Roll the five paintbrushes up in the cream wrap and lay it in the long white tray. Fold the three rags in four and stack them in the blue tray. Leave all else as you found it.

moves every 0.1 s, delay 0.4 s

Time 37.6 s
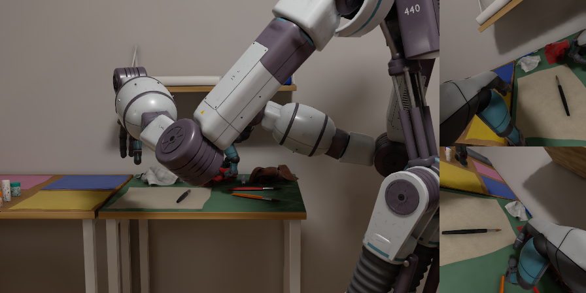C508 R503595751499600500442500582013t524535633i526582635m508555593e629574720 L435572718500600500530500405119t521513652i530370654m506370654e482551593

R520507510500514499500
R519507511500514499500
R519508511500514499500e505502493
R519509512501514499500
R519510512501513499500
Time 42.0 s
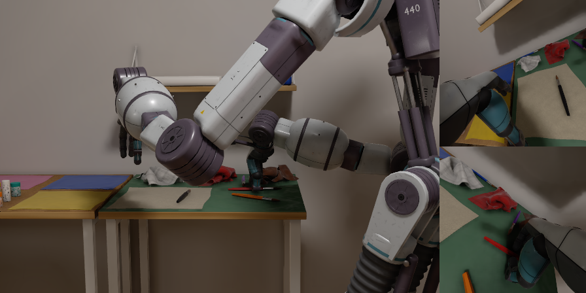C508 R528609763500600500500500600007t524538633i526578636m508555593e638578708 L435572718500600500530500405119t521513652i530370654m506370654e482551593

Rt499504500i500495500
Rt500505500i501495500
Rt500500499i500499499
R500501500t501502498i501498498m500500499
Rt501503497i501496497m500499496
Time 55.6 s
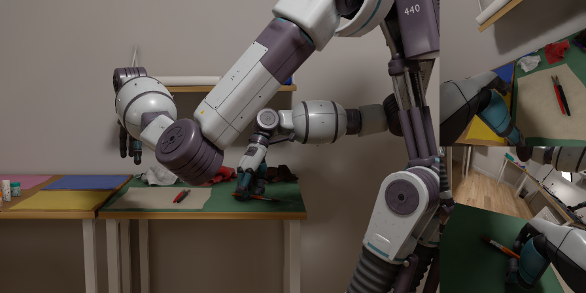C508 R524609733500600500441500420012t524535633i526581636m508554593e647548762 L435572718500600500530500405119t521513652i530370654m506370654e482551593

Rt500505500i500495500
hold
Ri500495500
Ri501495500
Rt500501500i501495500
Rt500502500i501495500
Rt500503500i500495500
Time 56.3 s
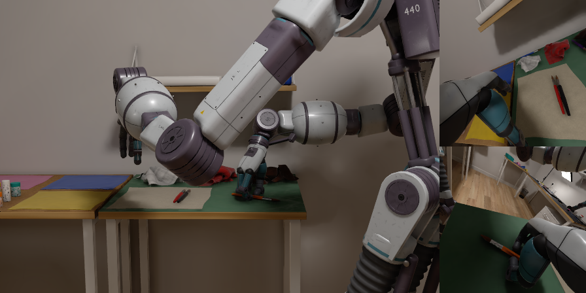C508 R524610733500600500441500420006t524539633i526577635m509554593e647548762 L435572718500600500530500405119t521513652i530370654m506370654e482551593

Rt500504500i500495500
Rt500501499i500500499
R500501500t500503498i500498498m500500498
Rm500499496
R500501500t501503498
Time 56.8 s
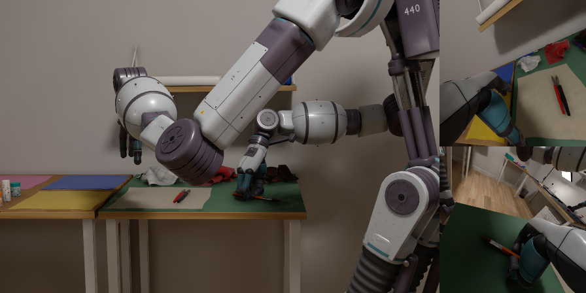C508 R524610733500600500441500420000t524541634i527570635m509554593e647548762 L435572718500600500530500405119t521513652i530370654m506370654e482551593

Rt501504499i501496499m500500496
Rm500500496
R500501500m500500496
Rm500500496
hold
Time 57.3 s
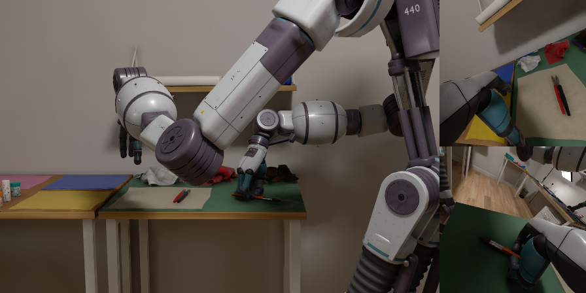C508 R524610733500600500441500420000t524542633i527570635m509553589e647548762 L435572718500600500530500405119t521513652i530370654m506370654e482551593

Rm500500496
hold
Rm500501497
R500501500
hold
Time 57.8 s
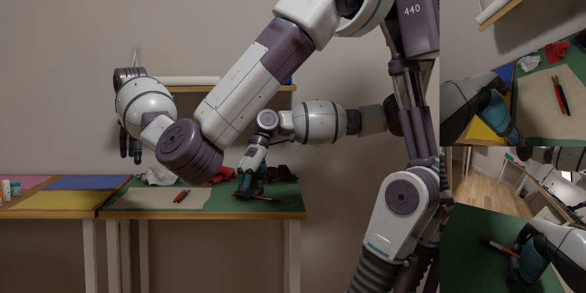C508 R524610733500600500440500420000t524542633i528569635m509554583e647548762 L435572718500600500530500405119t521513652i530370654m506370654e482551593

Rm500501498
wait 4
R500495500
R500489500
R498486501500504500500
R495486501500508500500
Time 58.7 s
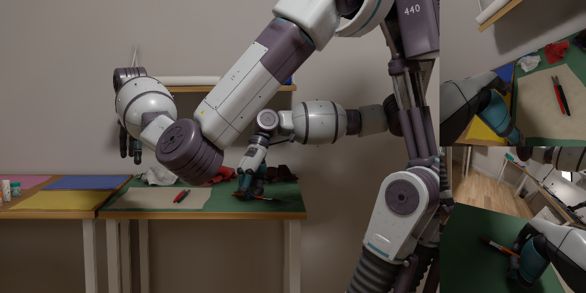C508 R524610733500600500441500420000t524542633i528569635m509556578e647548762 L435572718500600500530500405119t521513652i530370654m506370654e482551593

R490487501499510500500
R483488502500512500500
R477489503500512500500
R472490503500512500500
R469492504500513500500
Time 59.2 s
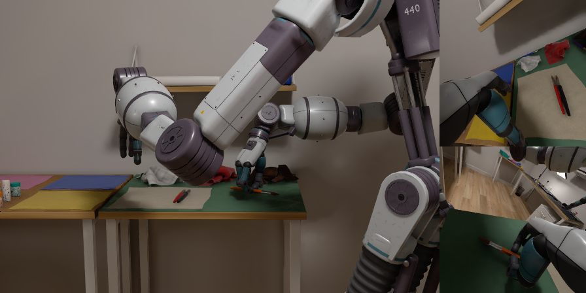C508 R522604733500600500435500424000t524543633i528569635m509556578e648547763 L435572718500600500530500405119t521513652i530370654m506370654e482551593

R468493504500513500500
R467494504500512501500
R467495505501512501500
R470497505501513501500
R472499504501513501500
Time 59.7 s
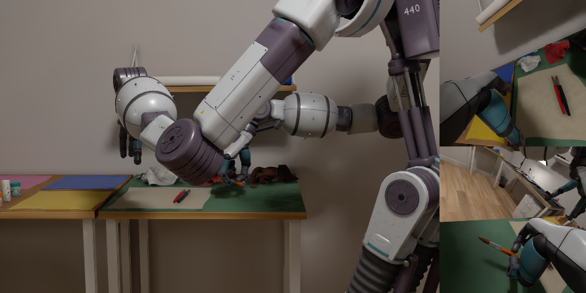C508 R508599736501600499419500442000t524543633i528569635m509556578e640549761 L435572718500600500531500405119t521513652i530370654m506370654e482551593

R474500503500513500500
R475501504500513500500
R475502504501512501500
R476503505501512501500
R476503505501513501500
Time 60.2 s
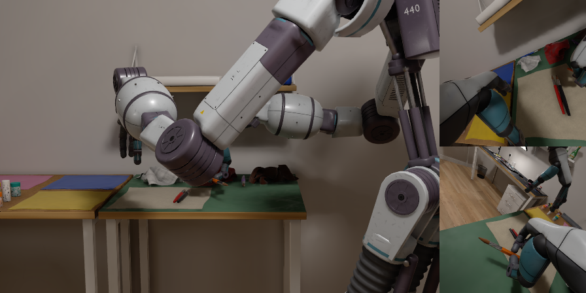C508 R492597738501600499407500463000t524543633i528569635m509556578e628553757 L435572718500600500530500405119t521513652i530370654m506370654e482551593

R476503505501513501500
R476504505501512500500
R476506505501512500500
R477507504501512501500
R479508504501511501500
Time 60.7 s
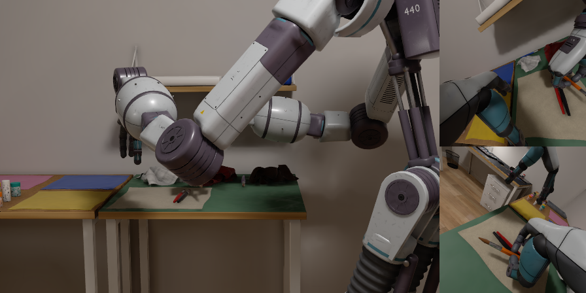C508 R478598741500600499401500486000t524543633i528569635m509556578e617556751 L435572718500600500531500405119t521513652i530370654m506370654e482551593

R483507504501509500500
R488505503501507500500
R494503501
hold
hold
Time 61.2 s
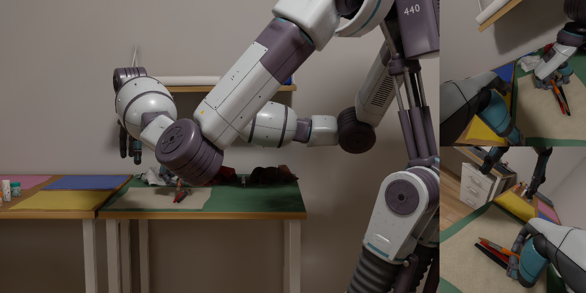C508 R466601744500600499400500508000t524543633i528569635m509556578e606558744 L435572718500600500531500405119t521513652i530370654m506370654e482551593

R501502500500501501500
R501505500
R501506500500501500500
R501505500501501500500
R501505499501501500500
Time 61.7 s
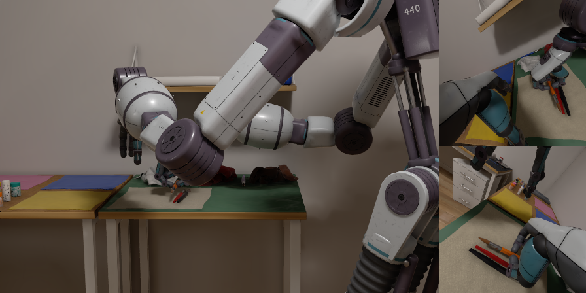C508 R463602745500600500401500513000t524543633i528569635m509556578e603559742 L435572718500600500530500405119t521513652i530370654m506370654e482551593

R501505499500501500500
Rt501504499i501495498
hold
hold
Rt500502499i500498499
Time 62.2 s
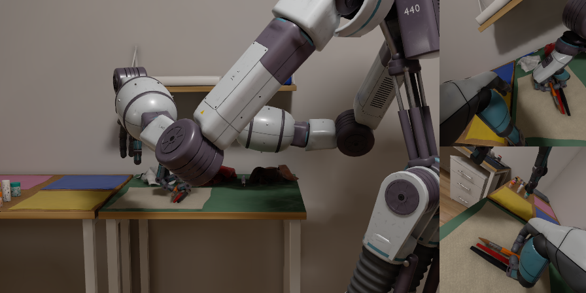C508 R464605744500600500401500515000t524543633i528569635m509556578e604560741 L435572718500600500530500405119t521513652i530370654m506370654e482551593

Rt500500499i500501500
Rt500499500
Ri500501500
Rt500498500i500501500
Rt500496500i499506500m500499505
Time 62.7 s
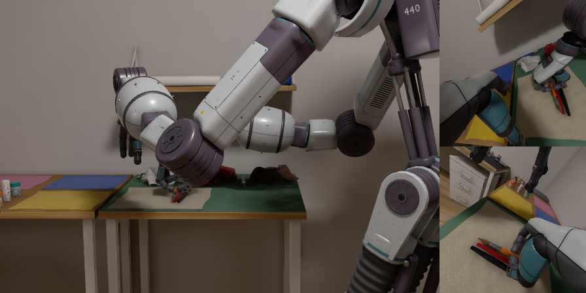C508 R464606745500600500401500515000t524542633i528569636m509556578e604560740 L435572718500600500530500405119t521513652i530370654m506370654e482551593

Rt500493500i498509500m500498509
Rt500493501i498510500m500498509
Rt500496500m500500508
Rt500499500m500501506
Rt500501500
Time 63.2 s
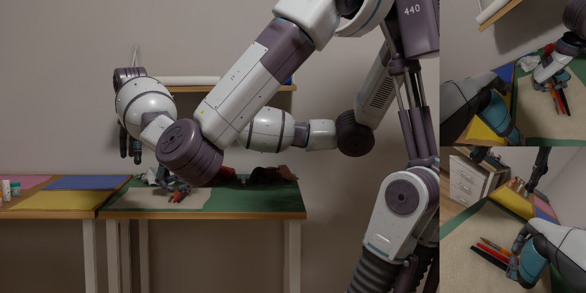C508 R464606744500600500401500515004t524540633i528573636m509555581e604560740 L435572718500600500530500405119t521513652i530370654m506370654e482551593

Rt500501500
Rm500500501
Rm500500501
hold
R500497500
R500491500
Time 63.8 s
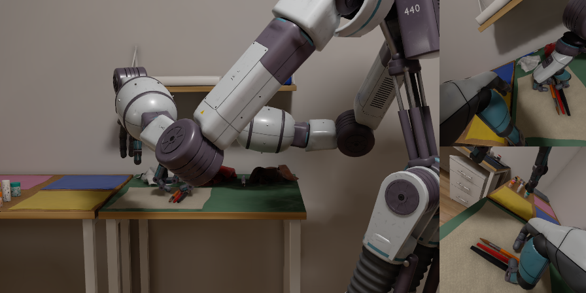C508 R464606745500600500401500515012t524536633i526581636m509554592e604560740 L435572718500600500530500405119t521513652i530370654m506370654e482551593

R502490500
R505494501
R511499502
R519501503500499500500
R526502503
R532501504500499500500
R535501505500499500500
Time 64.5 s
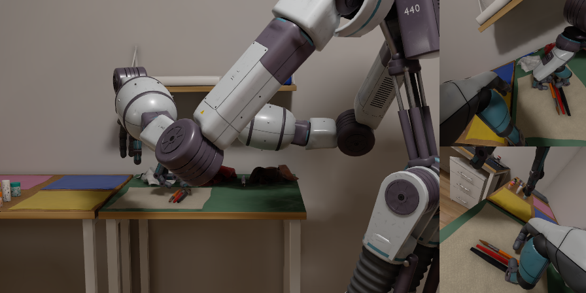C508 R465603745500600500401500515012t524536633i526581636m509554593e605560741 L435572718500600500530500405119t521513652i530370654m506370654e482551593

R536502506499498499500
R535502507
R532501508
R530502508500499500500
R528502509500498500500
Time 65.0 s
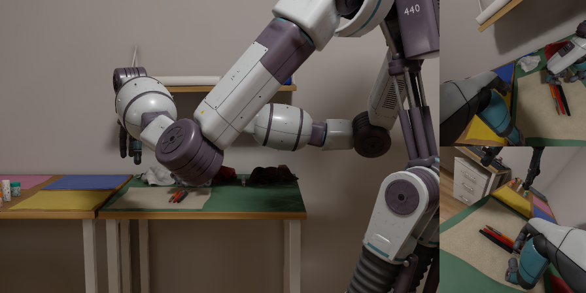C508 R480603746499600501401499514012t524536633i526581636m509554593e619562744 L435572718500600500530500405119t521513652i530370654m506370654e482551593

R527503512500498499500
R526502515
R526502517500499500500
R525503517499498500500
R522502519499498500500
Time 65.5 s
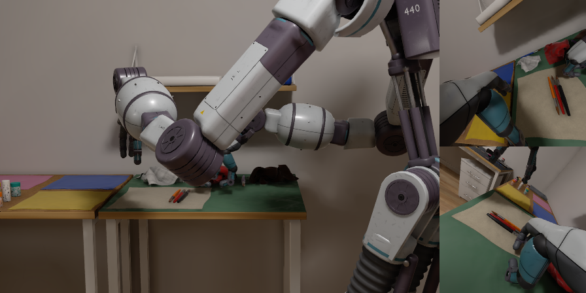C508 R497604750499600500401499511012t524536633i526581636m509554593e637561747 L435572718500600500530500405119t521513652i530370654m506370654e482551593

R519502521500498499500
R515503522
R511503522500499500500
R509503523
R508502526
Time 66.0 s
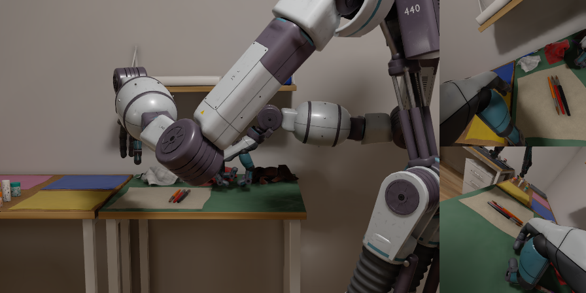C508 R511605759499600500400499508012t524536633i526581636m509554593e651556752 L435572718500600500530500405119t521513652i530370654m506370654e482551593

R507502527
R504501527500499500500
R503501525
R502501519
R501502511
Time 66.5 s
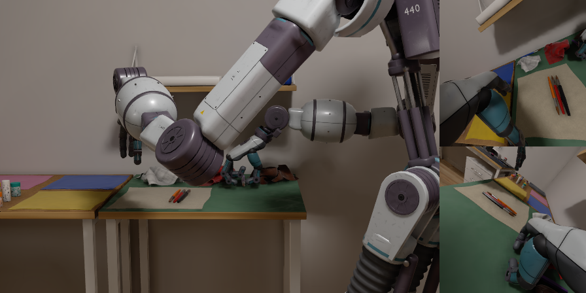C508 R518606772500600500400500506012t524536633i526581636m509554593e656551757 L435572718500600500530500405119t521513652i530370654m506370654e482551593

R500500505
hold
hold
hold
R500502501
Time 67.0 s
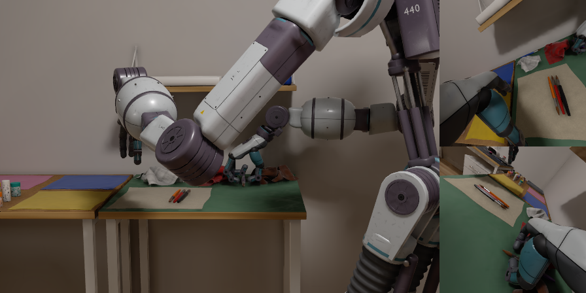C508 R519607783500600500400500505012t524536633i526581636m509554593e656548761 L435572718500600500530500405119t521513652i530370654m506370654e482551593

R500504503
R500506506
R500505509
R500503510
R500501510
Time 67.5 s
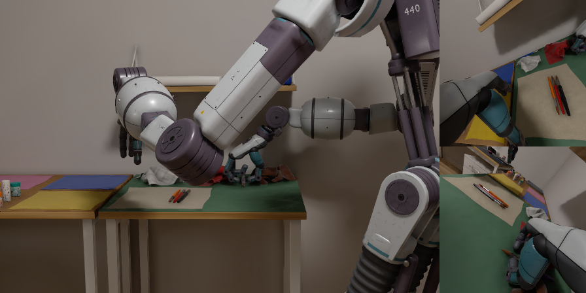C508 R520608784500600500400500505012t524536633i526581636m509554593e656548761 L435572718500600500530500405119t521513652i530370654m506370654e482551593

R501500511
R501501512
R500500512
R500500512
R500500513
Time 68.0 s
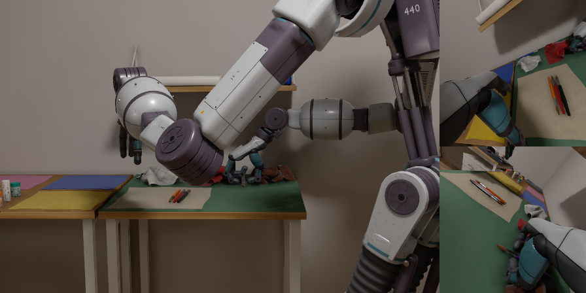C508 R520609789500600500400500505012t524536633i526581636m509554593e655547762 L435572718500600500530500405119t521513652i530370654m506370654e482551593

R500500512
R500500509
R501500507
hold
hold
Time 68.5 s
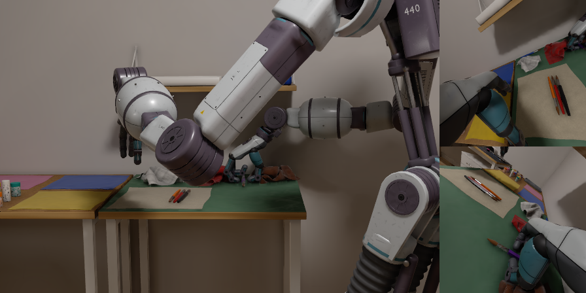C508 R520609795500600500400500505012t524536633i526581636m509554593e654546763 L435572718500600500530500405119t521513652i530370654m506370654e482551593

R500500500
hold
hold
hold
R500501500
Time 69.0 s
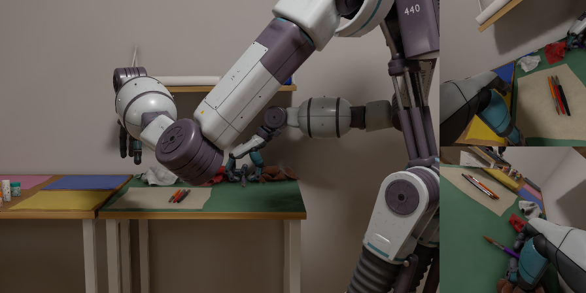C508 R520609798500600500400500505012t524536633i526581636m509554593e653545764 L435572718500600500530500405119t521513652i530370654m506370654e482551593

hold
R500502500
hold
R500502500
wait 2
Rt500501500i500498500
Rt500504500i500495500
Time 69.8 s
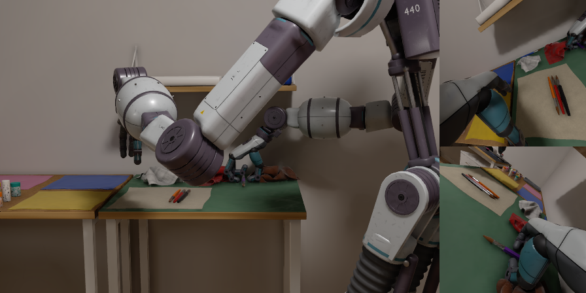C508 R520610798500600500400500505012t524536633i526581635m509554593e653545764 L435572718500600500530500405119t521513652i530370654m506370654e482551593

hold
Ri501495500
R500501500t500502500i501495500
Rt500502500
Rt500503500i500496501
Rt500504500i500496501
Rt500504500i500499501
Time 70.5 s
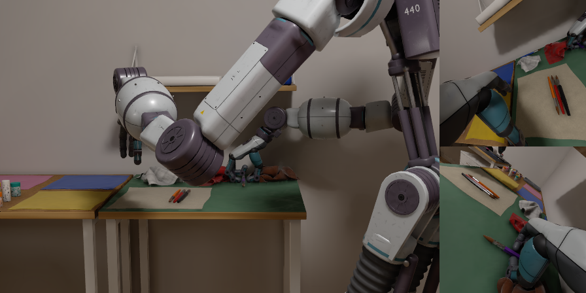C508 R520610798500600500400500505005t524539633i527575635m509554593e653545764 L435572718500600500530500405119t521513652i530370654m506370654e482551593

Rt500502499i500498499
Rt501504498i501496498m500500496
Rt501505497i501495498
hold
Rm500500496
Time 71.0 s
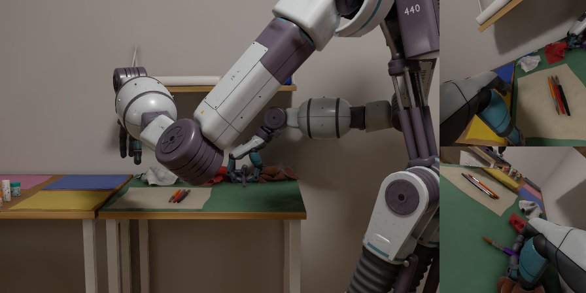C508 R520610798500600500400500505000t524542634i527571636m509554593e653545764 L435572718500600500530500405119t521513652i530370654m506370654e482551593

Rm500500496
R500501500m500500496
Rm500500496
hold
Rm500500496
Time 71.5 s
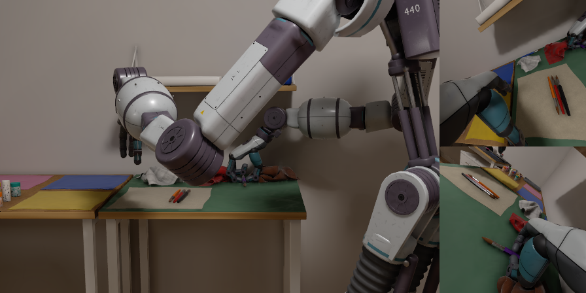C508 R520610798500600500400500505000t524543633i527571635m509554587e653545764 L435572718500600500530500405119t521513652i530370654m506370654e482551593

hold
Rm500501497
hold
hold
R500496500
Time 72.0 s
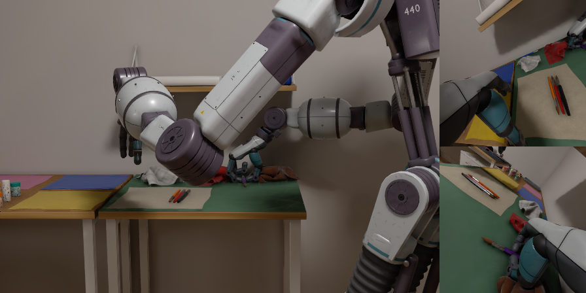C508 R520610798500600500400500505000t524543633i527571635m509555582e653545764 L435572718500600500530500405119t521513652i530370654m506370654e482551593

R500491499
R500490496
R499494491
R499498483500501500500
R499499475
R498500469499501499500
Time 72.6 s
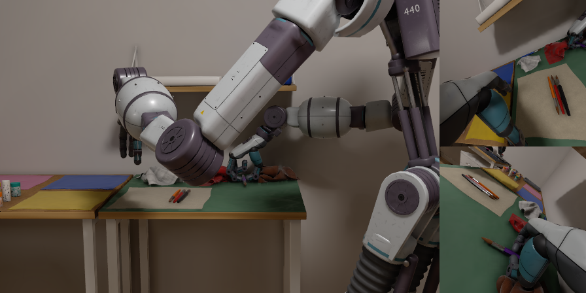C508 R520609798500600500400500505000t524543633i527571635m509556579e653545764 L435572718500600500530500405119t521513652i530370654m506370654e482551593

R497499467
R497499467500501500500
R497500469
R496499471500501500500
R496499472
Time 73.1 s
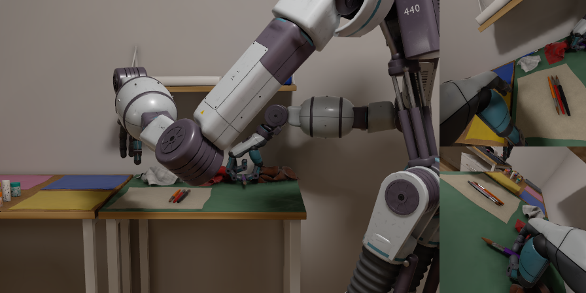C508 R519607787500600500400500507000t524543633i527571635m509556579e655547762 L435572718500600500530500405119t521513652i530370654m506370654e482551593

R494499472500501500500
R492499472500502500500
R491499472
R490498473500501500500
R489498477500502500500
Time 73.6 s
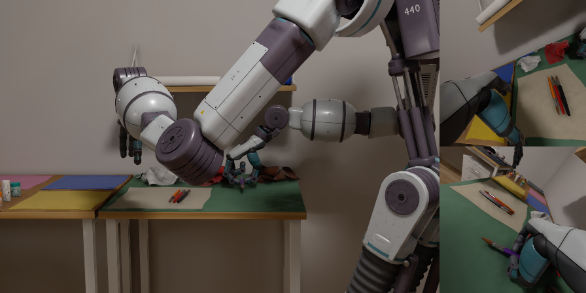C508 R517606770500600500400500508000t524543633i527571635m509556579e656552756 L435572718500600500530500405119t521513652i530370654m506370654e482551593

R488498480
R487498483500501500500
R484497485500501500500
R481496487500501500500
R478495489500501500500
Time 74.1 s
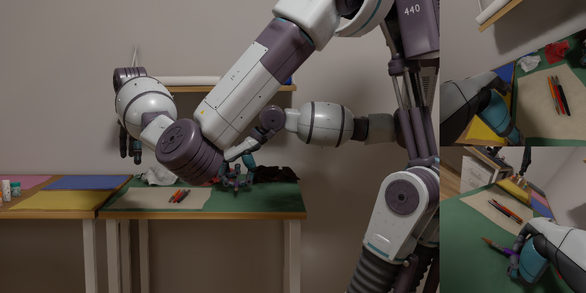C508 R512605756500600500401500512000t524543633i527571635m509556579e651558750 L435572718500600500530500405119t521513652i530370654m506370654e482551593

R475495490500501500500
R473495490500501500500
R472495492500501500500
R472496494500501500500
R473497496500501500500
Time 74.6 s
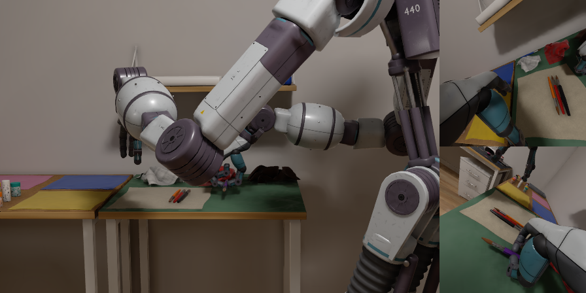C508 R502603748500600500401500514000t524543633i527571635m509556579e641561746 L435572718500600500530500405119t521513652i530370654m506370654e482551593

R474499496500501500500
R474500497
R474501498500501501500
R474501499
R476501499501501500500
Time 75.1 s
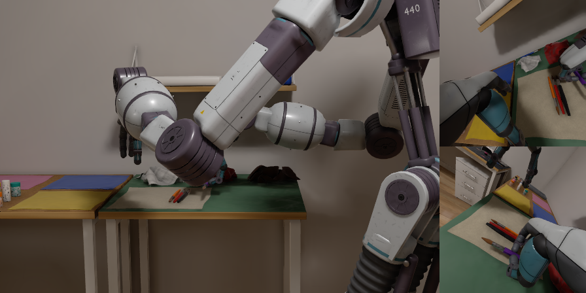C508 R487601745501600499401501516000t524543633i527571635m509556579e626563744 L435572718500600500531500405119t521513652i530370654m506370654e482551593

R481501500501501500500
R486501500
hold
R499500499
hold
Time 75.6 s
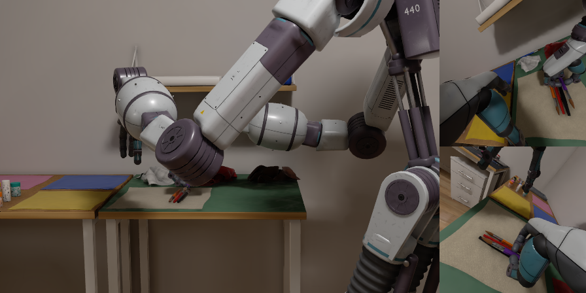C508 R473602744501600500402501517000t524543633i527571635m509556579e612562741 L435572718500600500531500405119t521513652i530370654m506370654e482551593

R500500500
hold
R500502500
R500505499
R500506498
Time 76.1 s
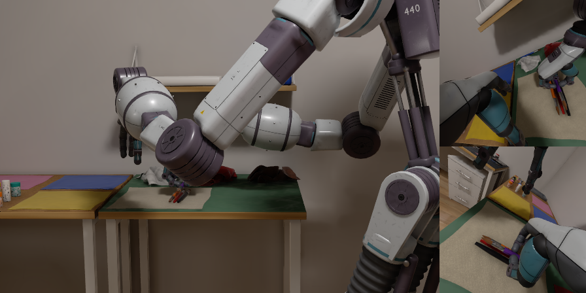C508 R469602744500600500402500518000t524543633i527571635m509556579e608562740 L435572718500600500530500405119t521513652i530370654m506370654e482551593

R500506499500500501500
R500506499
R500506499
R500503499500499500500
hold
